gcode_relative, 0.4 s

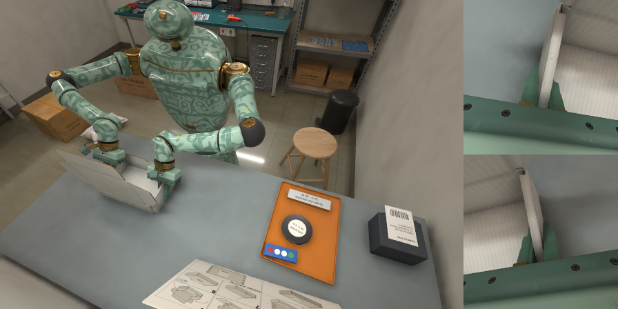R 587 -123 835, 50 0 -87, -1 -100 -1, 9. L 588 117 822, 48 0 -88, -1 -100 -1, 9. Base. Camera 886 516 1534, -61 -24 -75, -34 94 -3

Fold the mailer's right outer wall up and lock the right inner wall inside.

T1 G91 G1 X1.4 Y-1.5 Z-10.6 A-0.8 B-0.2 C0.2 S7.2
T2 G91 G1 X0.0 Y0.0 Z0.0 A0.0 B0.0 C0.0 S4.8
